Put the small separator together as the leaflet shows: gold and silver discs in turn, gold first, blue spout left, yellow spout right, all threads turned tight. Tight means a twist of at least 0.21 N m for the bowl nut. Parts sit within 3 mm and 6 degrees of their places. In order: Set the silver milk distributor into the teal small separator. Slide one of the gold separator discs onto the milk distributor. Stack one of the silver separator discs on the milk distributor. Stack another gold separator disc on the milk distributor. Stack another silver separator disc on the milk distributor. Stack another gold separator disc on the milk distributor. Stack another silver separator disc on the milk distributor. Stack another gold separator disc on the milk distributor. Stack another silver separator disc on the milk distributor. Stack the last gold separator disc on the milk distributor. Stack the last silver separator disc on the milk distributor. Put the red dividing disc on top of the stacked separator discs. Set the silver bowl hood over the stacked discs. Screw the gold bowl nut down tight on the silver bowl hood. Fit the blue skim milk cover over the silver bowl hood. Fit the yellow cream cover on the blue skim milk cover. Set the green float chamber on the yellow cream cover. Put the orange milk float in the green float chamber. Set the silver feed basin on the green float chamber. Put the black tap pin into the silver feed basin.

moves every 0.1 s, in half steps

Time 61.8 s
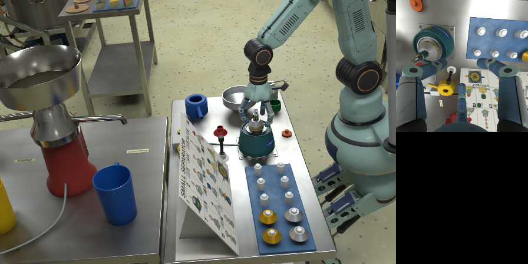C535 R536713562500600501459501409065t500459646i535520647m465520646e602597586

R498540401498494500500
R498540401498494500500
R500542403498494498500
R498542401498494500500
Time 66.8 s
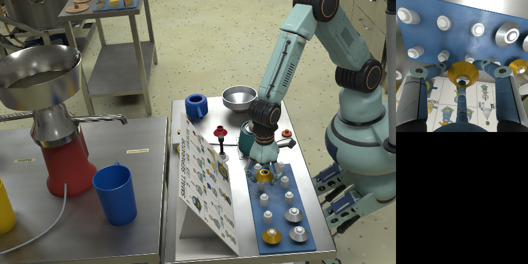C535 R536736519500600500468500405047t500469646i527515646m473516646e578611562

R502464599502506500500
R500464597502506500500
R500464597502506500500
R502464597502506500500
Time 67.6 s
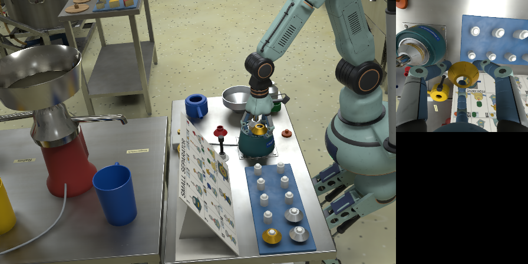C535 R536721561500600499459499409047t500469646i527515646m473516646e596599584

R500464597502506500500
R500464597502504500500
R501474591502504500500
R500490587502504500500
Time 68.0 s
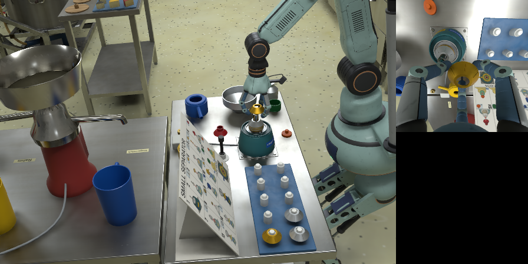C535 R536713582500600499455499411047t500469646i527515646m473516646e604596587

R499520571502504500500
R499556545
R498574523502502500500
R497570509
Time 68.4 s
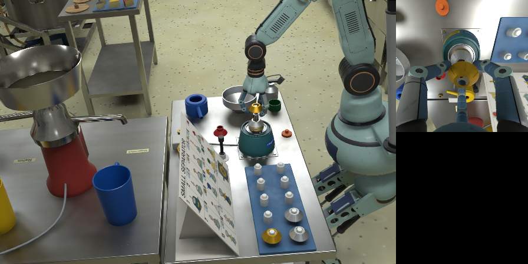C535 R536723593500600500453500412047t500469646i527515646m473516646e597598588

R500558502
R502542500
R502528500
hold
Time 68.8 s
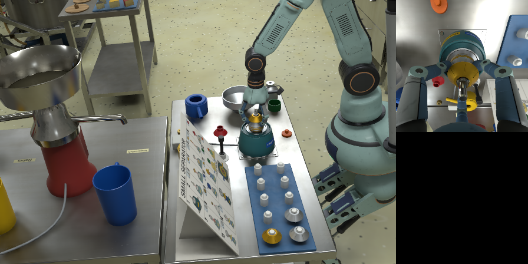C535 R536733593500600500453500412047t500469646i527515646m473516646e589601589

Ri499500500
hold
hold
Rt500499500i501500500m499500500
Rt500496500i504502500m496502500
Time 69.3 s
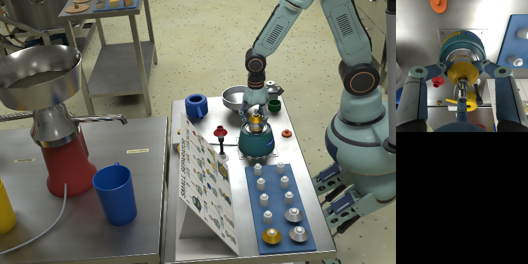C535 R536733593500600500453500412047t500469646i527515646m472516646e589601589

Rt500492500i507504500m493504500
Rt500491500i508505500m493505500
Rt500494500
hold
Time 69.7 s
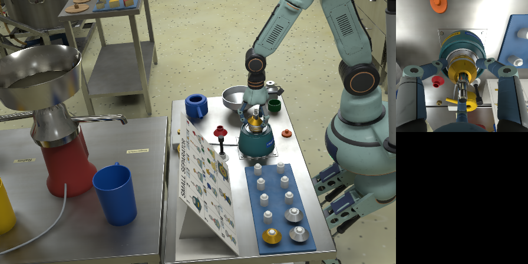C535 R536733593500600500453500412064t500460646i534520647m466520647e589601589

hold
hold
R500488498
R500468498
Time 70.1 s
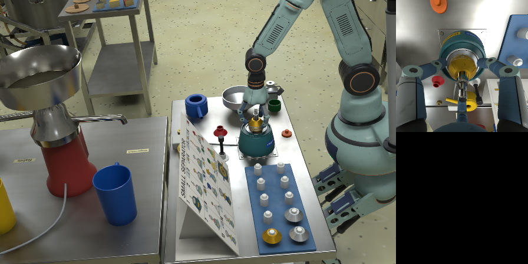C535 R536732593500600500453500412066t500459646i536521647m465521647e590601588

R502442489500498500500
R506420473500496500500
R509424446500496500500
R513450421500494498500
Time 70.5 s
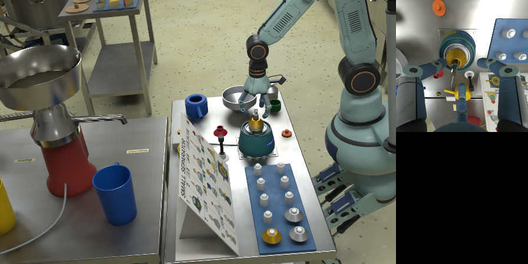C535 R537717587499600500455500411066t500459646i536521647m465521647e602597587

R517482404500494498500
R518508398500494500500
R519524396498492500500
R521528395498492498500
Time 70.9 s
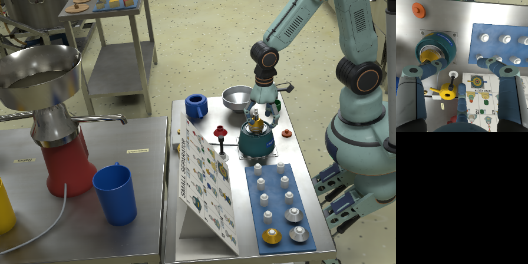C535 R541717565500600501460501409066t500459646i536521647m465521647e603597586

R519530396498492498500
R519530396498492500500
R521532393498492500500
R521532393498490498500
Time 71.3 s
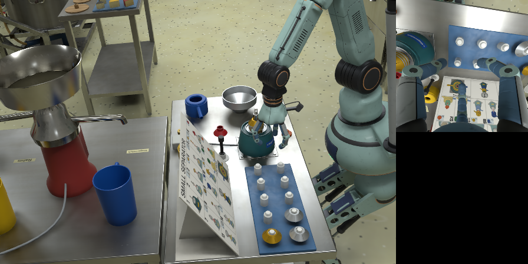C535 R546723543500600501465501406066t500459646i536521647m465521647e595599579

R519530396498490498500
R519530396498492500500
R519530396498494500500
R519532396498492498500
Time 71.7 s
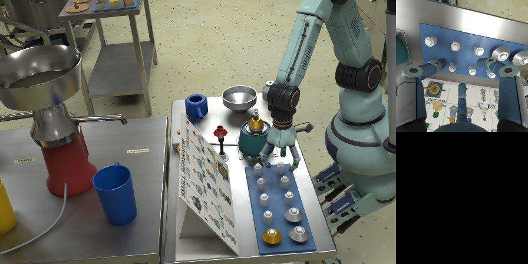C535 R550729520500600501471501404066t500459646i536521647m465521647e588604567

R519532396498492498500
R521532395498494500500
R519536404498494500500
R515548420
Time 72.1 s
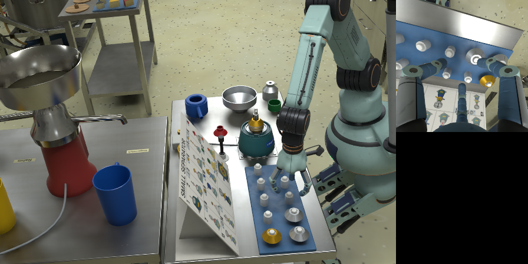C535 R555736498500600501476501403066t500459646i536521647m465521647e584611552

R509552446498496498500
R504546475
R501530494
hold
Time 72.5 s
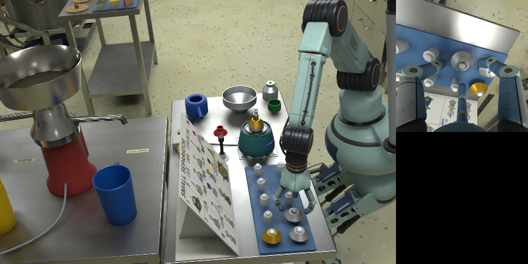C535 R556745491501600501477501403066t500459646i536521647m465521647e580618544

hold
hold
hold
hold
R500516500
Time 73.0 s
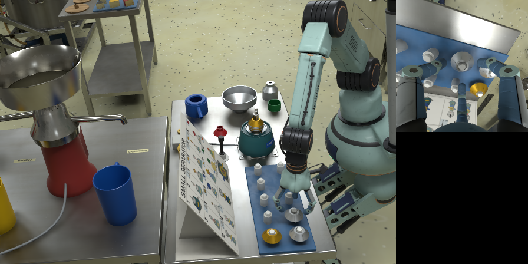C535 R556745491500600500477500403066t500459646i536521647m465521647e580618544

R500532500
R500546500
R500552500
R500544500
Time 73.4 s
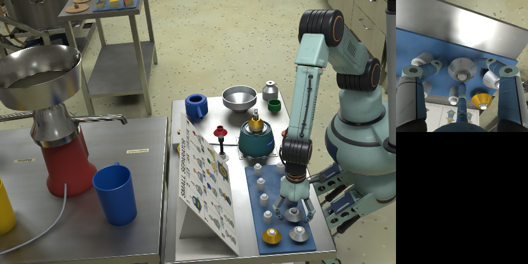C535 R556755491501600500477500403066t500459646i536521647m465521647e577623539

R500528500
R500514500
hold
hold
Rt500505500i496498500m504497500
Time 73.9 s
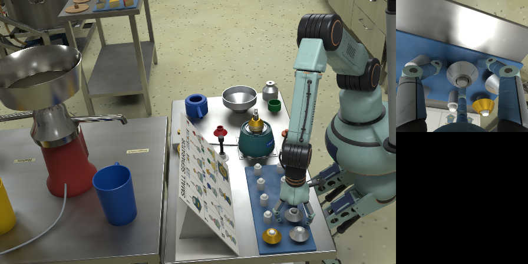C535 R556758491501600500477500403066t500459646i536521647m465521647e576625538

hold
Ri496498500m504497500
Rt500505500i496497500m504498500
Ri496497500m504498500
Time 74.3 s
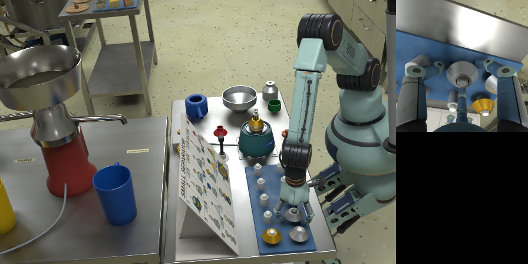C535 R556758491501600500477500403054t500466646i531518647m470518647e576625538

Rt500501500i499499500m501499500
Rt500501500i498499500m502499500
Rt500501500
R500496500t500500501i499500500m501500500
R500478502t500501500i499499500m501499500
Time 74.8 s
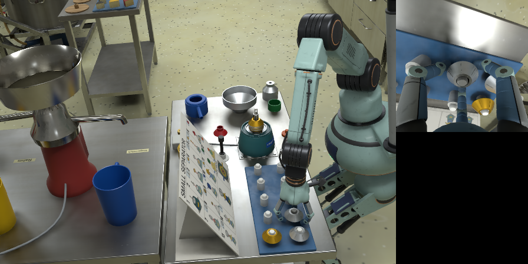C535 R556757491501600500477500403050t500467647i529517646m472516646e576625538

R499458504i499500500m500499500
R497432517500502500500m500499500
R493416534500504500500m500501500
R489422557500504500500m500501500
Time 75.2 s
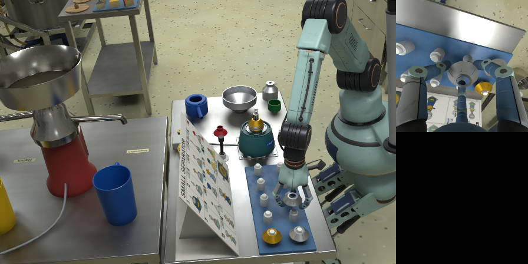C535 R555742496500600500476500403049t500468646i528517646m472516646e580616546

R486440577500506500500
R482456590502506500500
R481466596502506500500
R482470598502508500500
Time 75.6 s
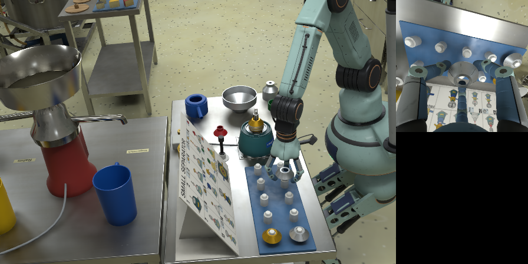C535 R551733516500600500471500404049t500468646i528516646m472517646e585607562

R482470600502508500500
R482470598502508500500
R481470596500508500500
R482470598500508500500
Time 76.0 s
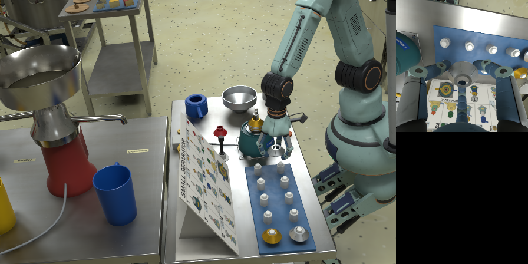C535 R547726538500600499466499406049t500468646i528516646m472517646e592601575

R482470598502506502500
R482470598504506501500
R482470598502508500500
R480470599502508500500
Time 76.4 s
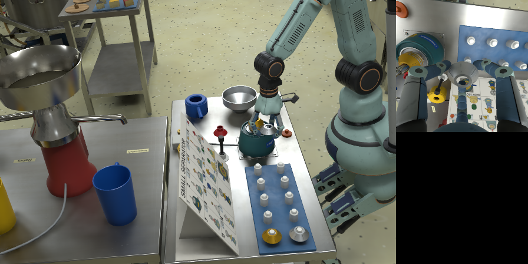C535 R543719559500600499461499408049t500468646i528516646m472517646e600597584

R480470599502508500500
R480470599502508500500
R480472599502506500500
R481480594502506500500
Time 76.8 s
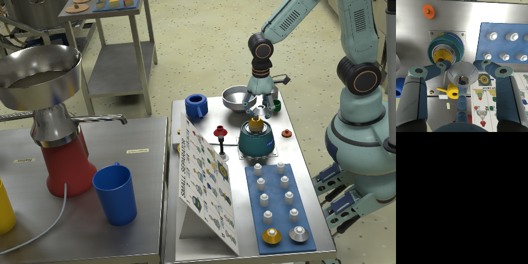C535 R539713580500600499456499410049t500468646i528516646m472517646e606596587

R482498588
R487532567502504500500
R491562542
R493574519502502502500
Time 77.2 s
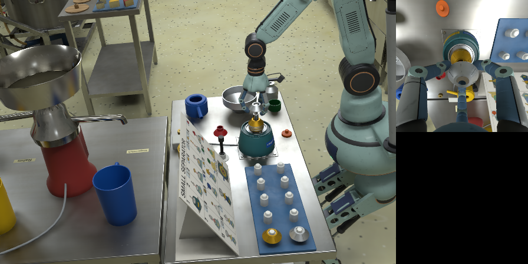C535 R536722593501600499454499411049t500468646i528516646m472517646e599597588

R497570507502502502500
R500556500
R500538500
R500518500
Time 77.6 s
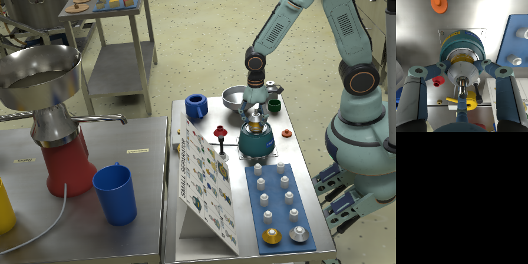C535 R536732593500600500453500412049t500468646i528516646m472517646e590601589

R500506500
hold
hold
Rt500493500i506503500m495503500
Rt500491500i510505500m491505500
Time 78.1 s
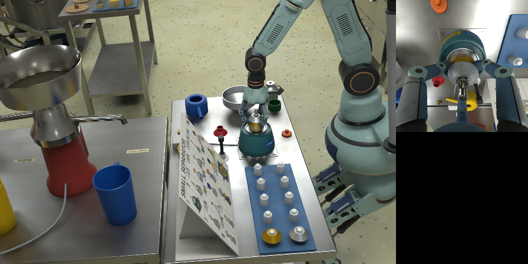C535 R536733593500600500453500412051t500467646i529517647m471517647e589601589

Ri509504500m492504500
Ri504502500m496502500
R500496500
R500476498i499500500
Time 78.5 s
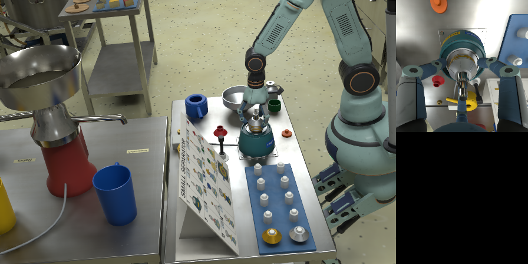C535 R536732593500600500453500412067t500459646i536521647m464521647e589601589

R501452494
R501428482500498500500
R500416462500496500500
R500428435500494498500
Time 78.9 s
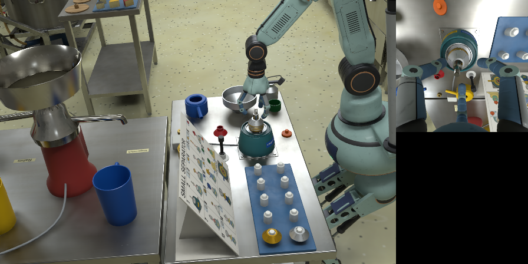C535 R536718589499600500454500411067t500459646i536521647m464521647e601597587

R500452411500494498500
R497480397500496500500
R497500393500494500500
R498512391498494498500
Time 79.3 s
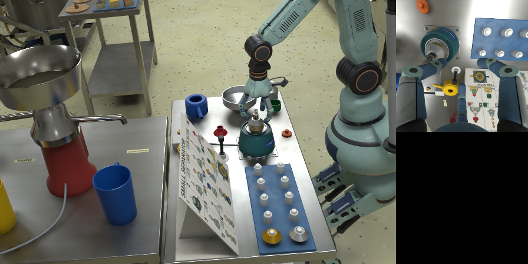C535 R536712568500600501458501409067t500459646i536521647m464521647e603597586

R498516391498494498500
R498516391498494500500
R500516391498494500500
R500516391498494500500
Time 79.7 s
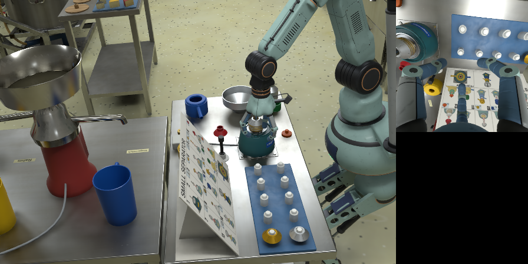C535 R536715544500600501462501407067t500459646i536521647m464521647e595599580

R498516391498492500500
R498518391498492498500
R498518391498494498500
R498516389498494500500
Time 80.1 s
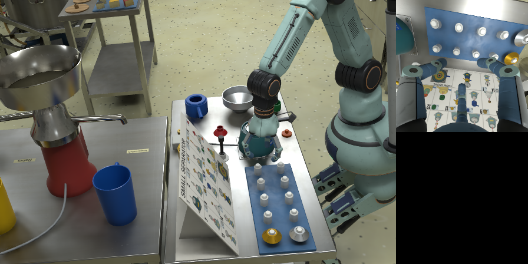C535 R536718521500600501467501406067t500459646i536521647m464521647e586604569

R500516389498492500500
R500516391498492500500
R499516393498494500500
R499520393498494500500
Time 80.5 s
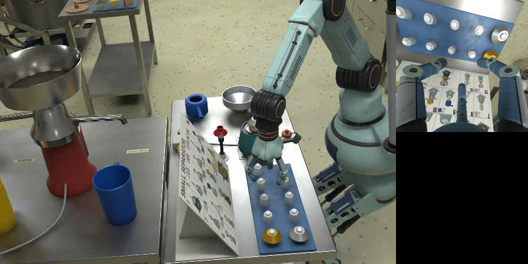C535 R536721497500600501472501404067t500459646i536521647m464521647e580612555

R499526395498494500500
R499542405498496500500
R499562417498496500500
R499580441498496500500
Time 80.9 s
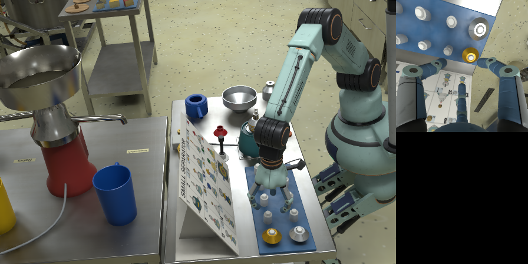C535 R536730476500600501475501403067t500459646i536521647m464521647e576624539

R498588464498496500500
R499570484
R499546496
R500522502
